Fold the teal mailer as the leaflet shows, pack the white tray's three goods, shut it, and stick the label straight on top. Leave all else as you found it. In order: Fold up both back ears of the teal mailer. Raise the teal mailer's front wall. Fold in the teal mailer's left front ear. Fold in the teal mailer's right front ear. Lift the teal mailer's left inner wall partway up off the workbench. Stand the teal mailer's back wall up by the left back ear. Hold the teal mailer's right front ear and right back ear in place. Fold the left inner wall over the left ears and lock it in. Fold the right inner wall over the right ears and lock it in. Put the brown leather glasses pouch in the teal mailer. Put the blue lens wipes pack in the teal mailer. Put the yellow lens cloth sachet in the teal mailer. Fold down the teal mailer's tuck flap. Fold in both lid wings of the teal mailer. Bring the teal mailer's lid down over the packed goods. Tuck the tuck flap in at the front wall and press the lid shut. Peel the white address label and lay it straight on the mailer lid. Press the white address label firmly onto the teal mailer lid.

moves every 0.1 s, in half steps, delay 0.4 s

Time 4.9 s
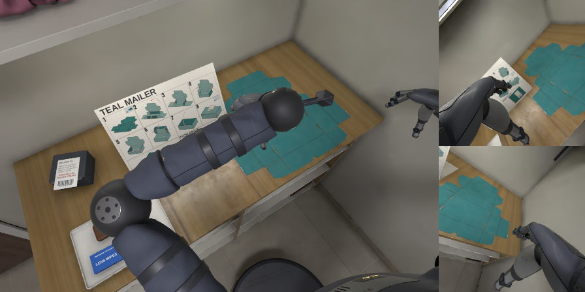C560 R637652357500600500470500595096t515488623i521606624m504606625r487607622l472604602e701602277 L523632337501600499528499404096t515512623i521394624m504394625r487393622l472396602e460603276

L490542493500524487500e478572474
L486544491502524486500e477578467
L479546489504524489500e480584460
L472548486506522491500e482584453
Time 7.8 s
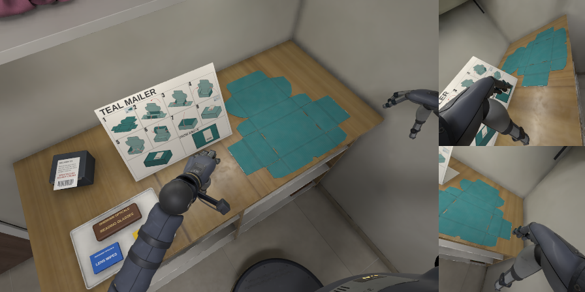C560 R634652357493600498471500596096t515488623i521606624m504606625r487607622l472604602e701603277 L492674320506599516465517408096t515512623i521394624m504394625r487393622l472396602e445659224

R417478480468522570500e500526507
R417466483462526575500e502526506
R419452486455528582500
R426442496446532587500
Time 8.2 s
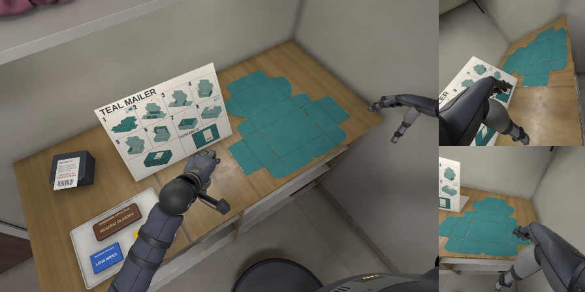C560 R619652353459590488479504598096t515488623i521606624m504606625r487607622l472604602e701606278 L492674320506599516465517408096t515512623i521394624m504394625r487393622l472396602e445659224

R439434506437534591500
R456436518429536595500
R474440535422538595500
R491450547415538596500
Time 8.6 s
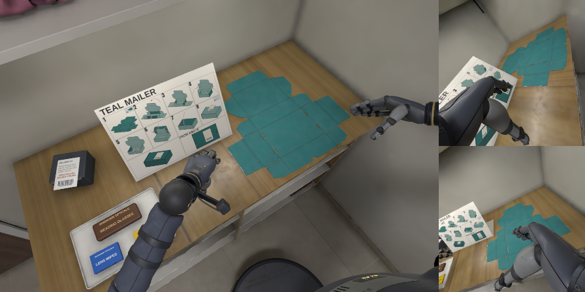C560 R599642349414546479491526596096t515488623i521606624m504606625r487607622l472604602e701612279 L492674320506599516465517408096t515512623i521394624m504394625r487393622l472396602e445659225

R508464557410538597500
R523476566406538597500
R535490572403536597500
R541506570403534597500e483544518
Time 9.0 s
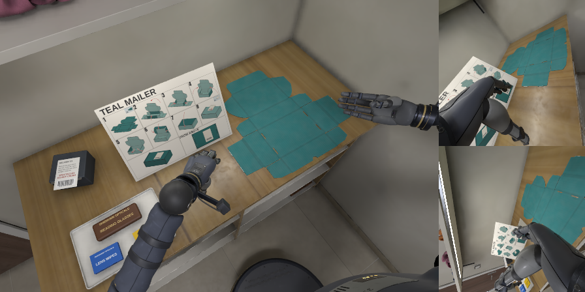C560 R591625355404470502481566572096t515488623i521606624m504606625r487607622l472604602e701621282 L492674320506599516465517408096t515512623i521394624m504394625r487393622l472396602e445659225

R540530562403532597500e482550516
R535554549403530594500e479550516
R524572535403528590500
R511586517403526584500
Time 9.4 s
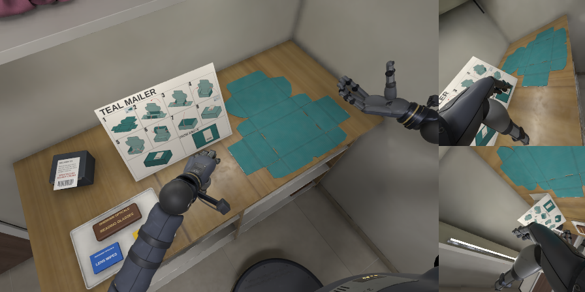C560 R598620372451437560440574529096t515488623i521606624m504606625r487607622l472604602e698630286 L492674320506599516465517408096t515512623i521394624m504394625r487393622l472396602e445659225

R499590498406526577500
R485592481408526571500
R473588465411524565500
R466580453415522557500
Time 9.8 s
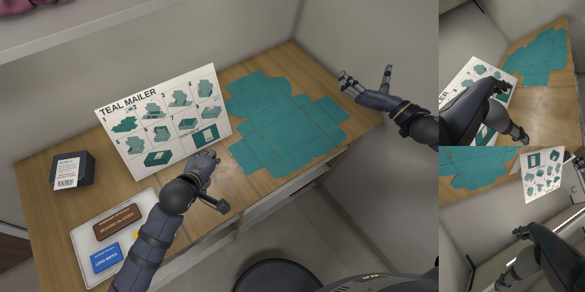C560 R606634383501483599405529506096t515488623i521606624m504606625r487607622l472604602e694640289 L492674320506599516465517408096t515512623i521394624m504394625r487393622l472396602e445659224

R463568445421520548500
R462556441426516542500e481518512
R463546438433514534500
R467536440439512526500
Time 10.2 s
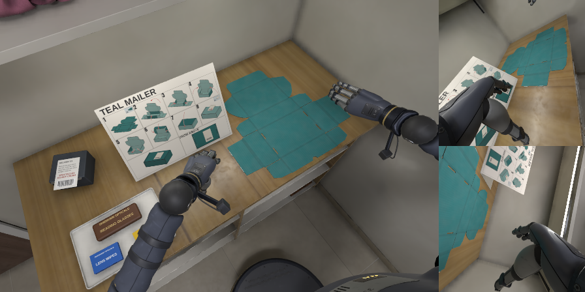C560 R603657378509553584403485520096t515488623i521606624m504606625r487607622l472604602e689649293 L492674320506599516465517408096t515512623i521394624m504394625r487393622l472396602e445659224

R470526445449510522500
R475516451455508517500
R481512459464506512500
R487508470473504508500
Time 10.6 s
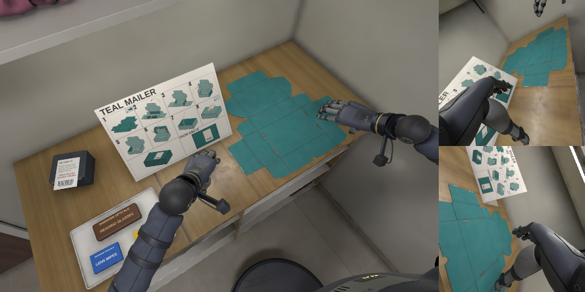C560 R594670363496590544413475543096t515488623i521606624m504606625r487607622l472604602e684654295 L492674320506599516465517408096t515512623i521394624m504394625r487393622l472396602e445659224

R490504480484502505500
R494502489492500503500
hold
hold
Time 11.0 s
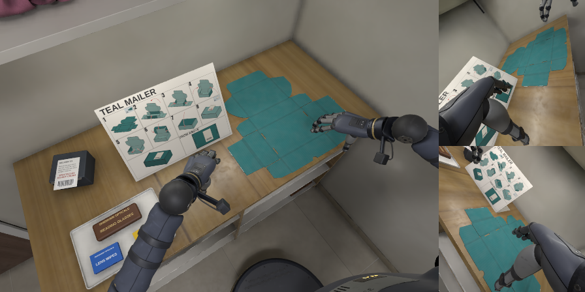C560 R589674352487598515418481554096t515488623i521606624m504606625r487607622l472604602e681657296 L492674320506599516465517408096t515512623i521394624m504394625r487393622l472396602e445659224

hold
B500500498
B500500490
B500500478
R503500500 B500500465
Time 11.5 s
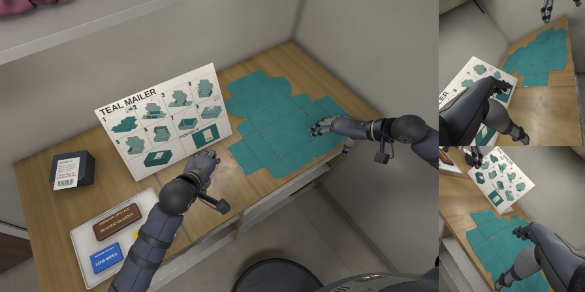C560 R588674350485598510419482556096t515488623i521606624m504606625r487607622l472604602e681658296 L492674320506599516465517408096t515512623i521394624m504394625r487393622l472396602e445659224

R506500501500502500500 B500500455
L504500502 B500500445
B500500437
B500500431
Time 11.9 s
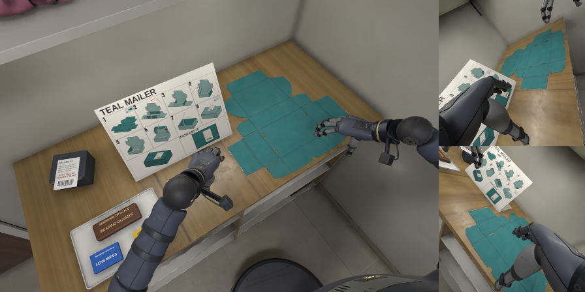C560 R593674349486598511421482559096t515488623i521606624m504606625r487607622l472604602e683658293 L496674323507599516461517409096t515512623i521394624m504394625r487393622l472396602e445659228

B500500427
B500500424
B500500422
R501500498 B500500423
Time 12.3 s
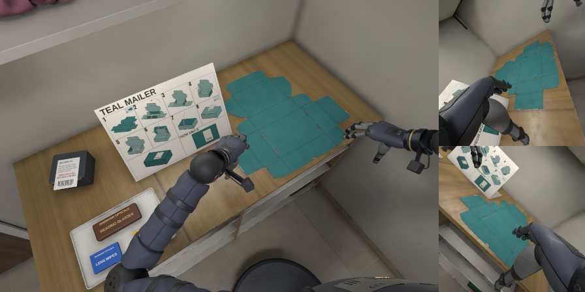C560 R616674344488598513433482572096t515488623i521606624m504606625r487607622l472604602e694658275 L516674336509599514446517417096t515512623i521394624m504394625r487393622l472396602e448659249

B500500427
B500500432
B500500438
B500500447
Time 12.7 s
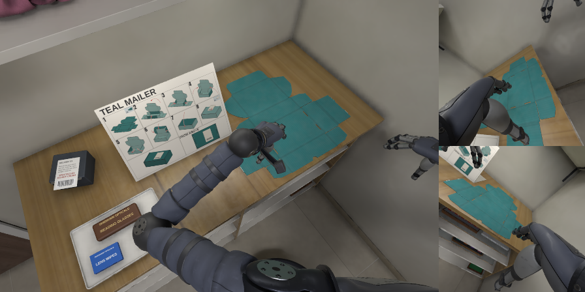C560 R644674331491598515452482586096t515488623i521606624m504606625r487607622l472604602e704658246 L545674346512599512429517432096t515512623i521394624m504394625r487393622l472396602e459659277

B500500457
R498498501 B500500468
L498500500 B500500479
R498500502 L496500499 B501500491
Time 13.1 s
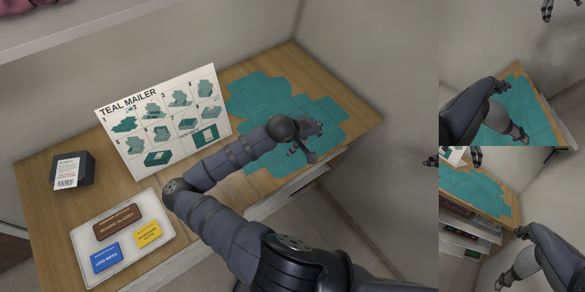C560 R665674315494598517470482594096t515488623i521606624m504606625r487607622l472604602e707658219 L571674350514599509416517448096t515512623i521394624m504394625r487393622l472396602e474659300

R498500502 B508500499
L498500502 B522500501
B538500501
B547500501
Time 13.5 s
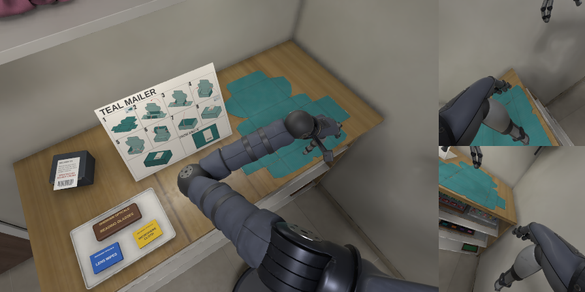C560 R673674307496598517478482596096t515488623i521606624m504606625r487607622l472604602e706658205 L582674349515599508412517455096t515512623i521394624m504394625r487393622l472396602e483659310

B549500501
B542500501
B529500500
B512500501
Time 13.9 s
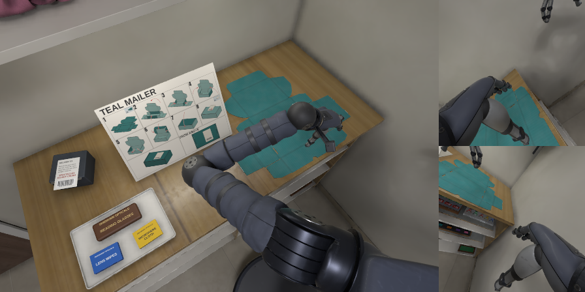C560 R677673317496598518478482596096t515488623i521606624m504606625r487607622l472604602e710658213 L586673359515598508412518455096t515512623i521394624m504394625r487393622l472396602e486659318

B502500506
B498500515
B499500527
R499502506 L497502504 B500500538
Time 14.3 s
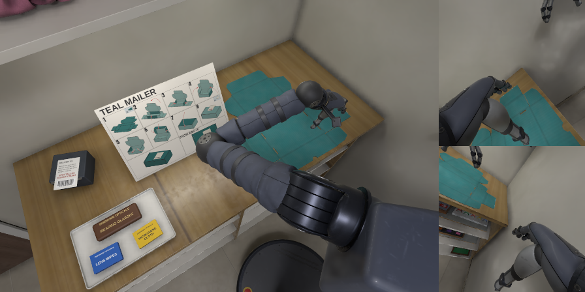C560 R685675334496599517478483596096t515488623i521606624m504606625r487607622l472604602e717658230 L593675375515599507412517455096t515512623i521394624m504394625r487393622l472396602e494659335

R498502508498498500500 B501500548
B500500556
B500500564
R497498497 B500500570
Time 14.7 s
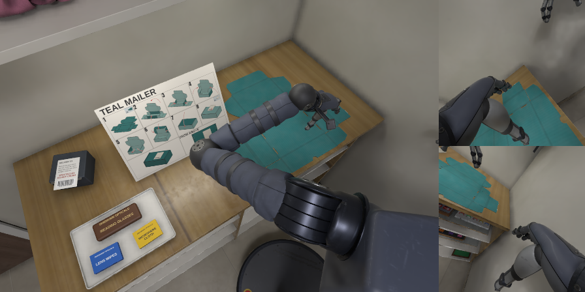C560 R679674337495598517472482594096t515488623i521606624m504606625r487607622l472604602e718658236 L585674374515599509415517450096t515512623i521394624m504394625r487393622l472396602e490659331

L498500499 B500500574
L497502501500498500500 B500500577
B500500579
B500500579
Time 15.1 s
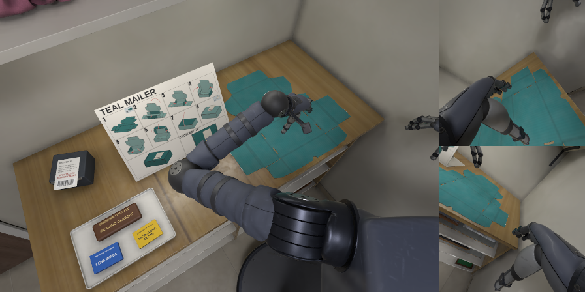C560 R660674353492599515455483588096t515488623i521606624m504606625r487607622l472604602e717658258 L562674372513599511425517436096t515512623i521394624m504394625r487393622l472396602e476658314

B500500577
B500500573
B500500568
L501498501 B500500562
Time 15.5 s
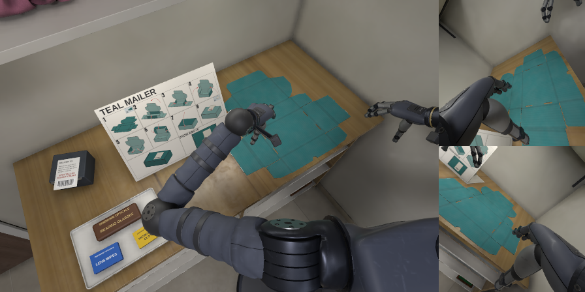C560 R632674367489599513436483575096t515488623i521606624m504606625r487607622l472604602e710658288 L532674363510599514443517420096t515512623i521394624m504394625r487393622l472396602e463658286

B500500554
B500500545
L503500500 B500500535
R503500501 B500500525
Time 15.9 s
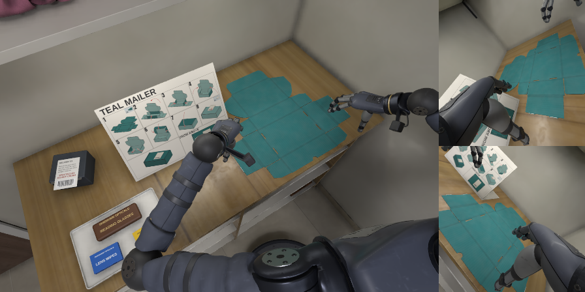C560 R604674374487599510421483559096t515488623i521606624m504606625r487607622l472604602e697658314 L508674348507599516462517409096t515512623i521394624m504394625r487393622l472396602e456658257

B500500514
R504500500 L503500501500502500500
hold
L501500502
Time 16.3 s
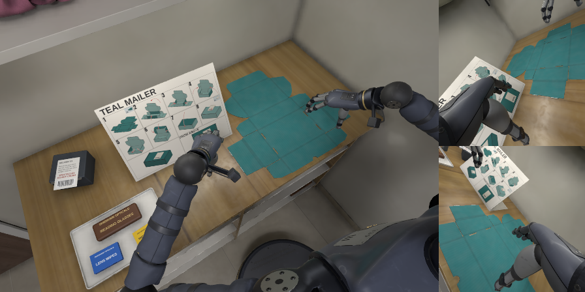C560 R587674375485599508414483549096t515488623i521606624m504606625r487607622l472604602e685658329 L495674337505599517474517405096t515512623i521394624m504394625r487393622l472396602e456658239

hold
hold
hold
E494502
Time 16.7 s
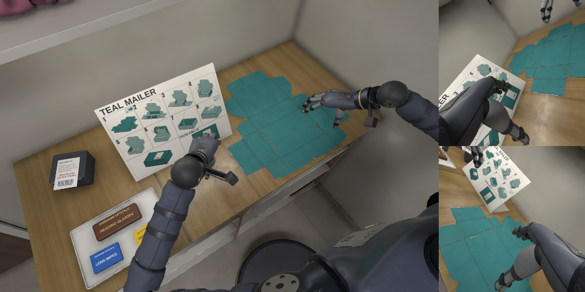C560 R586674375485599508414483547096t515488623i521606624m504606625r487607622l472604602e684658331 L494674336505599517474517405096t515512623i521394624m504394625r487393622l472396602e456658236

E473506
E442512
E408518
E381524
E366527
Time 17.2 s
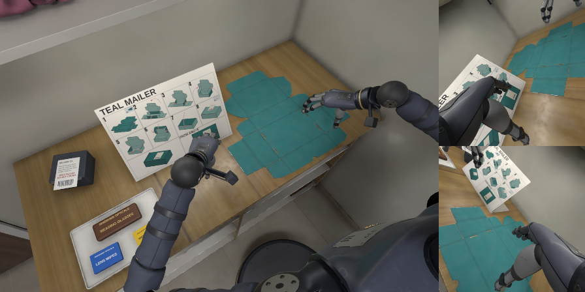C560 R586674375485599508414483547096t515488623i521606624m504606625r487607622l472604602e684658331 L494674336505599517474517405096t515512623i521394624m504394625r487393622l472396602e456659236

E366527
E381524
E408518
E444511
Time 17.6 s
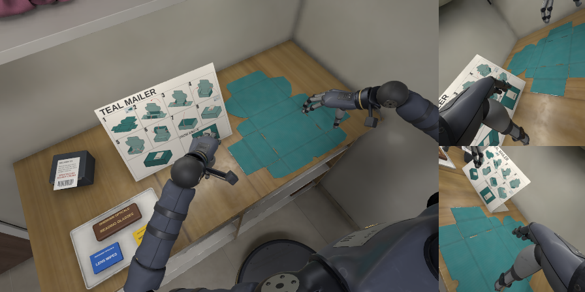C560 R586674375485599508414483547096t515488623i521606624m504606625r487607622l472604602e684658331 L494674336505599517474517405096t515512623i521394624m504394625r487393622l472396602e456659236

hold
hold
hold
hold
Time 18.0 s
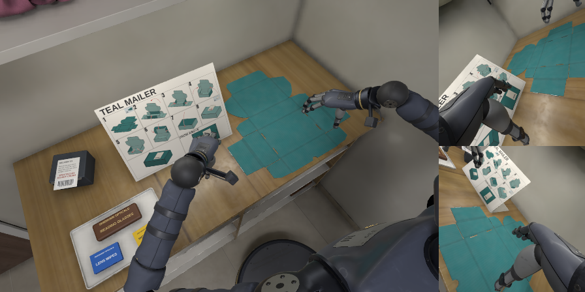C560 R586674375485599508414483547096t515488623i521606624m504606625r487607622l472604602e684658331 L494674336505599517474517405096t515512623i521394624m504394625r487393622l472396602e456659236

hold
hold
hold
Li499500500m500507500r500502500
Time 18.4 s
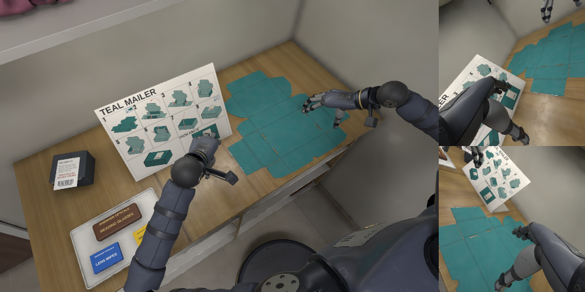C560 R586674375485599508414483547096t515488623i521606624m504606625r487607622l472604602e684658331 L494674336505599517474517405096t515512623i521394624m504394625r487393622l472396602e456659236

Li497500500m500533494r500520501l501508504
Li495500500m501556473r501552487l503537506
Li495500500m502552456r502563458l507561486
Lm502530460r502544447l507556457
Lm501509477r502516459l505528452
Lm500502492r501502485l501504470
Lm500501494r500500498l500499493
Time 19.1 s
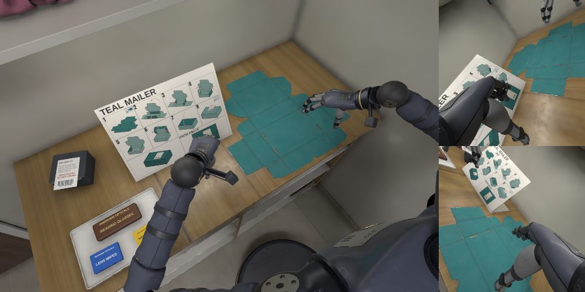C560 R586674375485599508414483547096t515488623i521606624m504606625r487607622l472604602e684658331 L494674336505599517474517405080t515512623i517395624m505439611r488430618l473418609e456659236

Lr500500498l500500498
Lr500499497l500500498
Lm500500499l500500498
Lr500500498
